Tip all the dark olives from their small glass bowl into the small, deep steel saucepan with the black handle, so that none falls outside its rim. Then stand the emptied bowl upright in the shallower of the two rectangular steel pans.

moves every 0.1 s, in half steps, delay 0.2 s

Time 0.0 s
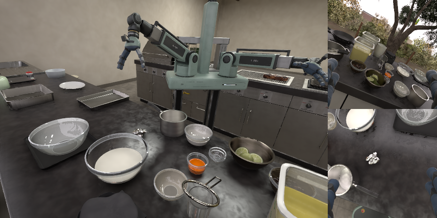C525 R455539466495590457409514540126t500425646i512574647m488574647e476496506 L673537440432507427432457559126t500575645i512426647m488426647e695534501

hold
R500502500 L500502500
R500512500e500514500 L500514500e500514500
R500528500e500530500 L500528500e500530500
R500546498e500546500 L500546498e500546500
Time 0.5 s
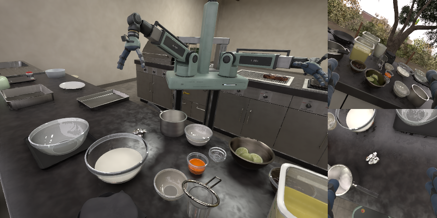C525 R455540467495590457409514540126t500425646i512574647m488574647e476496507 L673537440432507427432457559126t500575645i512426647m488426647e695534501

R500558498e502558500 L500558498e500556500
R500564498e502562500 L500564498e500562500
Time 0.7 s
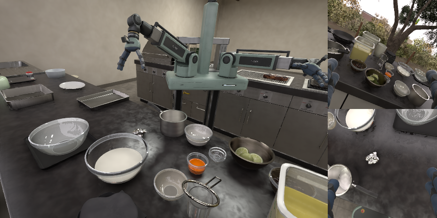C525 R455541467495590457409514540126t500425646i512574647m488574647e476498507 L673539440432507427432457559126t500575645i512426647m488426647e695536501

R500562500e500562500 L500562500e498562502
R500554500e500556500 L500554500e500556500
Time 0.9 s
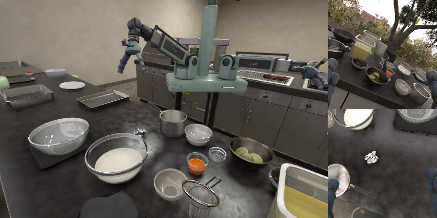C525 R455548466495590457409514540126t500425646i512574647m488574647e476505506 L673545440432507427432457559126t500575645i512426647m488426647e695543501

R500550500e500552500 L500550500e500552500
R500550500e500552500 L500550500e500552500
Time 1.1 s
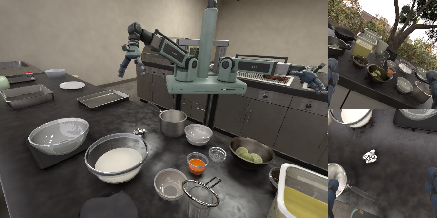C525 R455552466495590457409514540126t500425646i512574647m488574647e476508507 L673550440432507427432457559126t500575645i512426647m488426647e695546501

R500554500e502554500 L500554500e500554500
R500552498e500554500 L500552500e500554500
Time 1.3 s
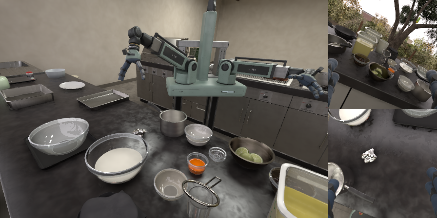C525 R455556467495590457409514540126t500425646i512574647m488574647e476512507 L673554440432507427432457559126t500575645i512426647m488426647e695550501

R500554498e500554500 L500554498e500554500
R500548498e500548500 L500548498e500550500
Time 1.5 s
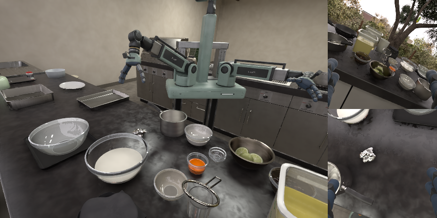C525 R455562467495590457409514540126t500425646i512574647m488574647e476519507 L673560440432507427432457559126t500575645i512426647m488426647e695557501

R500544500e500546500 L500546498e500546500
R500542500e500544500 L500542500e500544500
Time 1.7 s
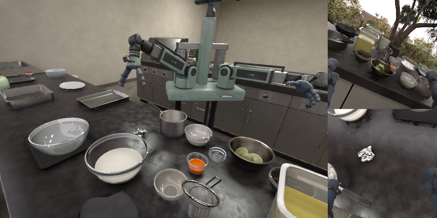C525 R455566466495590457409514540126t500425646i512574647m488574647e476523507 L673564440432507427432457559126t500575645i512426647m488426647e695561501

R500534500e500538500 L500534500e500538500
L500520500
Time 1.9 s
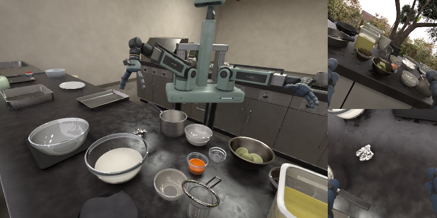C525 R455569466495590457409514540126t500425646i512574647m488574647e476525507 L673567440432507427432457559126t500575645i512426647m488426647e695563501

R500508500
hold
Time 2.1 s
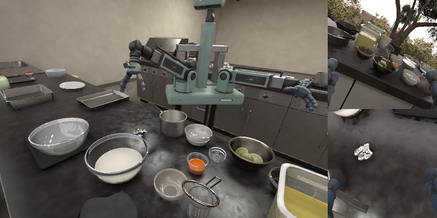C525 R455573466495590457409514540126t500425646i512574647m488574647e476529507 L673570440432507427432457559126t500575645i512426647m488426647e695567501

hold
Rt500499499i500501499m500501499
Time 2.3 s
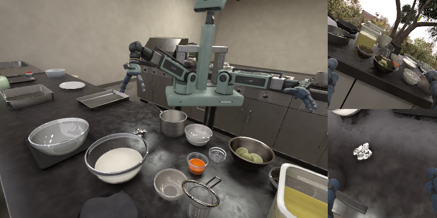C525 R455574467495590457409514540126t500425646i512574647m488574647e476530506 L673571440432507427432457559126t500575645i512426647m488426647e695568501

Rt500493496i500508496m500508496
Rt500483490i500518491m500518491
Rt500477484i500524485m500524485
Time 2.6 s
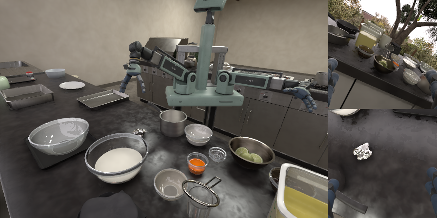C525 R455574467495590457409514540126t500425645i512574647m488574647e476530507 L673571440432507427432457559126t500575645i512426647m488426647e695568501

Rt500480484i500521485m500521485
hold
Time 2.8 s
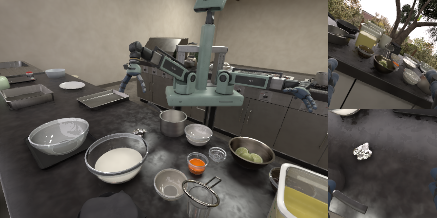C525 R455574467495590457409514540126t500414639i512586641m488586641e476530507 L673572440432507427432457559126t500575645i512426647m488426647e695568501

hold
hold
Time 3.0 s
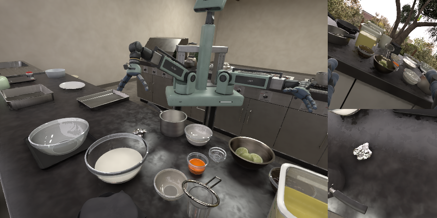C525 R455574467495590457409514540126t500401629i512598632m488598632e476530507 L673572440432507427432457559126t500575645i512426647m488426647e695568501

hold
R512500490500498500500t500510509i500489507m500489507
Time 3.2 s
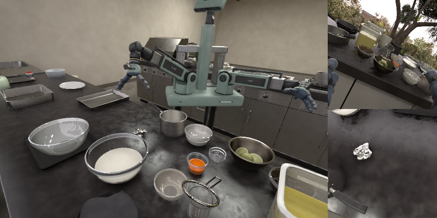C525 R455574467495590457409514540126t500399626i512601629m488601629e476530507 L673572440432507427432457559126t500575645i512426647m488426647e695568501

R525500478498496502500t500512510i500487508m500487508
R546498462496494501500t500512510i500487508m500487508
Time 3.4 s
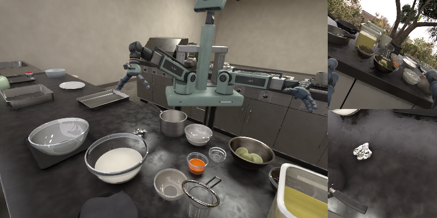C525 R455574466496590457409514539126t500400628i512599631m488599631e476530506 L673572440432507427432457559126t500575645i512426647m488426647e695568501

R565498448493492503500t500513509i500490507m500490507
R587498432491488502500t500505504i500495504m500495504
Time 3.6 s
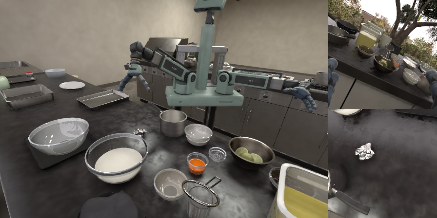C525 R459574464496590456409514538126t500409635i512590637m488590637e478531505 L673572440432507427432457559126t500575645i512426647m488426647e695568501

R602498420489486502500t500505503i500495503m500495503
R609498414487484502500
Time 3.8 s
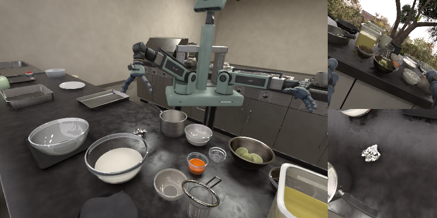C525 R463574460496589454408514536126t500414639i512586639m488586639e481531504 L673572440432507427432457559126t500575645i512426647m488426647e695568501

R611496412487484504500t500513506i500490505m500490505
R611498412487484504500t500504502i500496502m500496502
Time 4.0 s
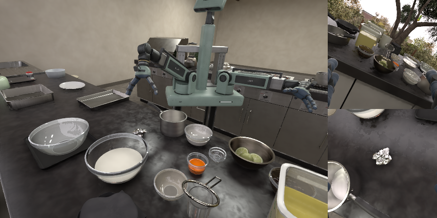C525 R474574451498587451406515530126t500416640i512583641m488583641e490532498 L673572440432507427432457559126t500575645i512426647m488426647e695568501

R611498412487484504500t500515506i500488505m500488505
R611498412487484502500t500499500i500499501m500499501
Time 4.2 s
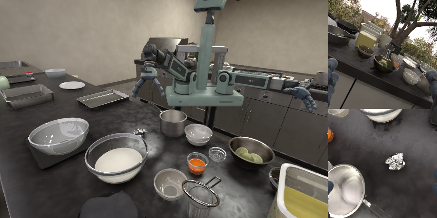C525 R484573444499585448404514526126t500423643i512578644m488578644e497533494 L673572440432507427432457559126t500575645i512426647m488426647e695568501

R613498413487484502500t500510504i500491504m500491504
R613498413487484502500t500491496i500506497m500506497
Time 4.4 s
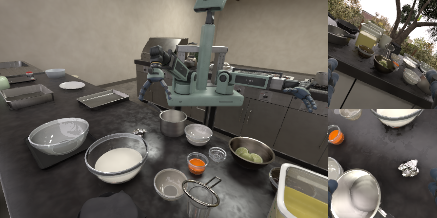C525 R493573436500583445403514521126t500427645i512574645m488574645e504534490 L673572440432507427432457559126t500575645i512426647m488426647e695568501

R611498412487484504500i500506497m500506497
R612498410487482504500
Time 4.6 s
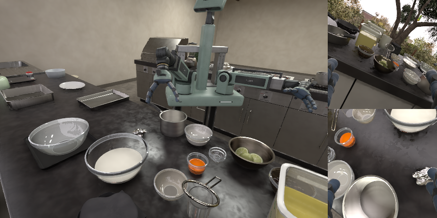C525 R503573429502582442402514516126t500428646i512573646m488573646e510534485 L673572440432507427432457559126t500575645i512426647m488426647e695568501

R612498410487484502500
R612498410487484502500
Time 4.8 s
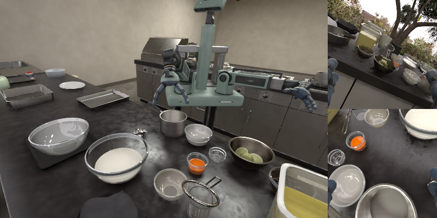C525 R512573421504580440401513511126t500420642i512579643m488579643e516535480 L673572440432507427432457559126t500575645i512426647m488426647e695568501

R611496412487484502500
R611498412487484504500
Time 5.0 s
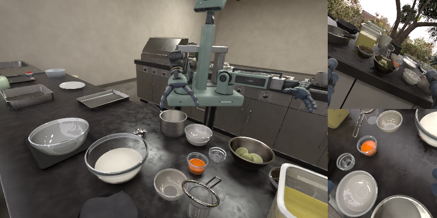C525 R522573414506578437401513506126t500418641i512580643m488580643e522535475 L673572440432507427432457559126t500575645i512426647m488426647e695568501

R611498412487484504500
R611498412487484502500
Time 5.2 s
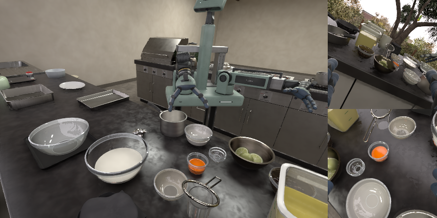C525 R531573406509576435401512501126t500418641i512580643m488580643e529536469 L673572440432507427432457559126t500575645i512426647m488426647e695568501

R611498412487484502500
R611500412487482502500
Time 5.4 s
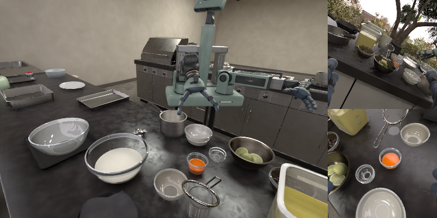C525 R540573399511573433401511496126t500418641i512580643m488580643e535537463 L673572440432507427432457559126t500575645i512426647m488426647e695568501

R611504412487482504500
R611510412487484504500
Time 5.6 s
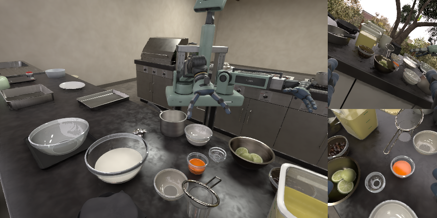C525 R548573393513572432401510492126t500418641i512580643m488580643e538537460 L673572440432507427432457559126t500575645i512426647m488426647e695568501

R611514412487484504500
R611520414487484502500
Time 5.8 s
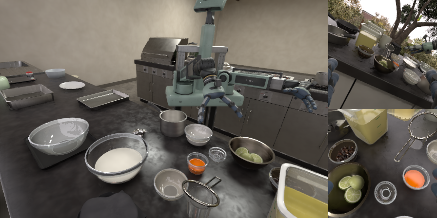C525 R559573384516569429401508486126t500418641i512580643m488580643e548539451 L673572440432507427432457559126t500575645i512426647m488426647e695568501

R609524414487484502500
R607530413487484502500
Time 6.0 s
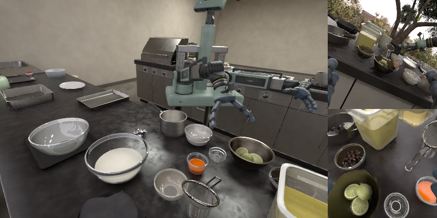C525 R569575377519567428402507481126t500418641i512580643m488580643e554541445 L673572440432507427432457559126t500575645i512426647m488426647e695568501

R607534413487484504500
R605540415487484504500
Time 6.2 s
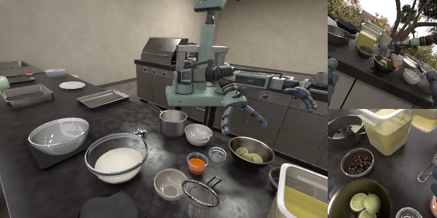C525 R578577369522564427403506476126t500418641i512580643m488580643e561543438 L673572440432507427432457559126t500575645i512426647m488426647e695568501

R602546418487486502500
R593546425489486502500
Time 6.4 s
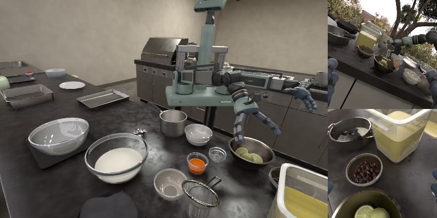C525 R587580362524562426404504472126t500418641i512580643m488580643e567547431 L673572440432507427432457559126t500575645i512426647m488426647e695568501

R580544434491488502500
R563536451493490503500
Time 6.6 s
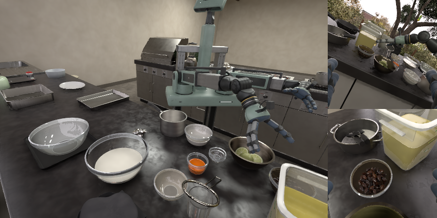C525 R594583357526560425405502469126t500418641i512580643m488580643e570549428 L673572440432507427432457559126t500575645i512426647m488426647e695568501

R544524466494494501500
R524514480
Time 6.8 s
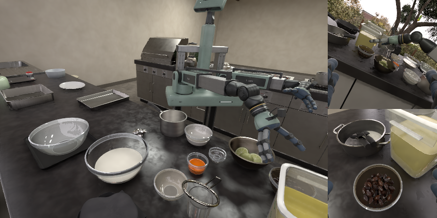C525 R602588350529559424406500465126t500418641i512580643m488580643e578555421 L673572440432507427432456559126t500575645i512426647m488426647e695568501

hold
hold
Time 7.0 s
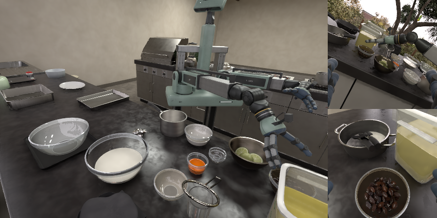C525 R605590348530558424407500464126t500418641i512580643m488580643e580557419 L673572440432507427432456559126t500575645i512426647m488426647e695568501

hold
hold
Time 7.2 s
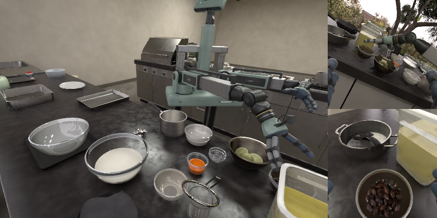C525 R605590348530557424407500464126t500418641i512580643m488580643e580557418 L673572440432507427432457559126t500575645i512426647m488426647e695568501

hold
hold
R498496502
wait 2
R498498500
hold
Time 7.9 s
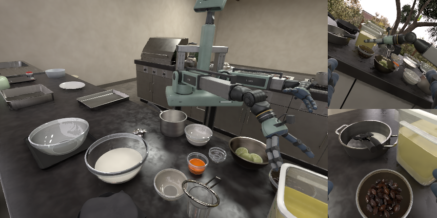C525 R605590348530557424407500464126t500418641i512580643m488580643e580557419 L673572440432507427432457559126t500575645i512426647m488426647e695568501

hold
R498508498
R501520496
R502540492
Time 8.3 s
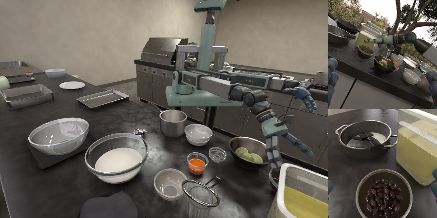C525 R605590348530557424407500464126t500418641i512580643m488580643e580557418 L673572440432507427432457559126t500575645i512426647m488426647e695568501

R504556489
R505568487
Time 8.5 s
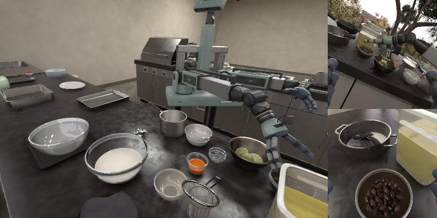C525 R605592347530557424407500464126t500418641i512580643m488580643e580559418 L673572440432507427432457559126t500575645i512426647m488426647e695568501

R505572485
R503570486
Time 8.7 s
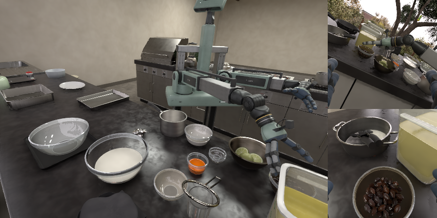C525 R606597346530557424407500464126t500418641i512580643m488580643e580564417 L673572440432507427432457559126t500575645i512426647m488426647e695568501

R502560490
R502546492
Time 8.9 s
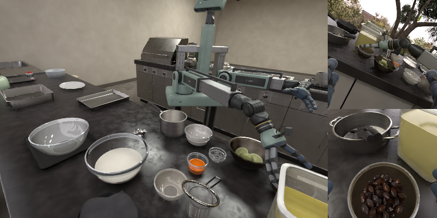C525 R606603345530557424407500464126t500418641i512580643m488580643e581570416 L673572440432507427432457559126t500575645i512426647m488426647e695568501

R501534494
R501520496
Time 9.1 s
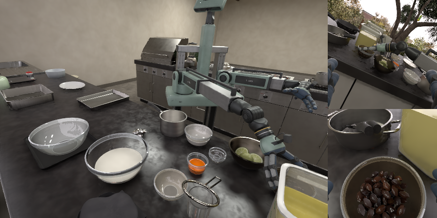C525 R606608344530557424407500464126t500418641i512580643m488580643e581573415 L673572440432507427432456559126t500575645i512426647m488426647e695568501

hold
hold
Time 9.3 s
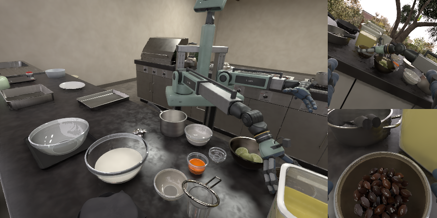C525 R606611344530557424407500464126t500418641i512580643m488580643e581575414 L673572440432507427432457559126t500575645i512426647m488426647e695568501

Rt500507504i500496502m500496502
Rt500513504i500490504m500490504
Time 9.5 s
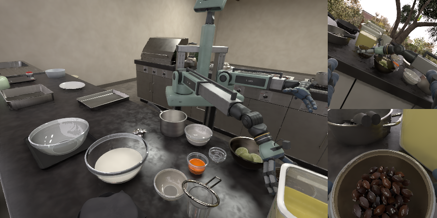C525 R607612344530557424407500464126t500418641i512580643m488580643e581576414 L673572440432507427432457559126t500575645i512426647m488426647e695568501

hold
Ri500491502m500491502
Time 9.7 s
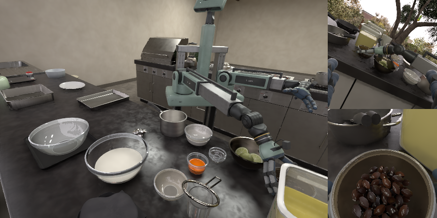C525 R607612344530557424407500464126t500422643i512578644m488578644e581576414 L673572440432507427432457559126t500575645i512426647m488426647e695568501

Rt500492498i500486501m500486501
Rt500488497i500487500m500487500
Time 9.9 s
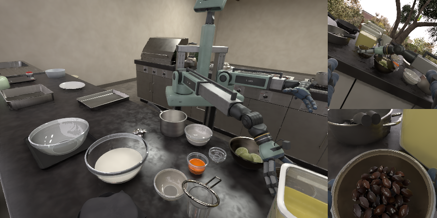C525 R607612344530557424407500464125t500430645i512571646m488571646e581576414 L673572440432507427432456559126t500575645i512426647m488426647e695568501

Rt500497501i500498500m500498500
Rt500517506i500492502m500493502
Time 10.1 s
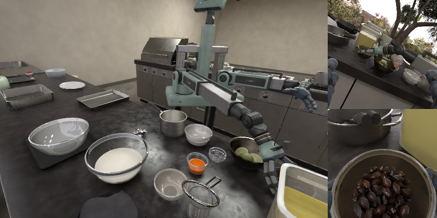C525 R607612344530557424407500464121t500425644i512564647m488563647e581576414 L673572440432507427432456559126t500575645i512426647m488426647e695568501

Rt500534509i500483503m500482503
Rt500541507i500470502m500472501
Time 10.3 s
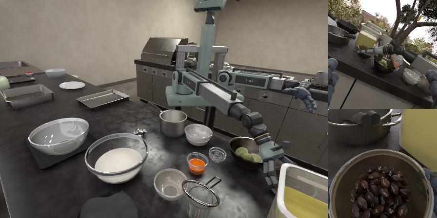C525 R607612344530557424407500464124t500421644i512563646m488561647e581576414 L673572440432507427432456559126t500575645i512426647m488426647e695568501

Rt500534505i500467502m500470501
Rt500533504i500463501m500467500
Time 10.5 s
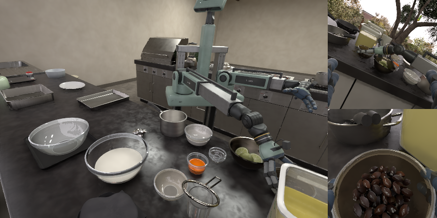C525 R607612344530557424407500464116t500430647i512564647m488561647e581576414 L673572440432507427432456559126t500575645i512426647m488426647e695568501

Rm500466500
hold
